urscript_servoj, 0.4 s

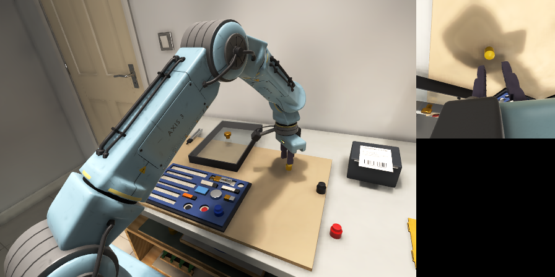R joints 13 52 0 78 -16 59 16, 658 -144 63, -1 0 -100, -71 -70 1, 26. Torso joints 502. Base. Camera 16 -303 499, 72 50 -48, 51 -85 -12
servoj([0.2332, 0.9035, -0.0038, 1.3657, -0.2777, 1.0248, 0.2810])
rq_move(161)
set_torso([0.502])
set_base([0.000, 0.000, 0.0000])

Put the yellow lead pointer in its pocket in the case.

servoj([0.2345, 0.9138, -0.0046, 1.3496, -0.2772, 1.0264, 0.2791])
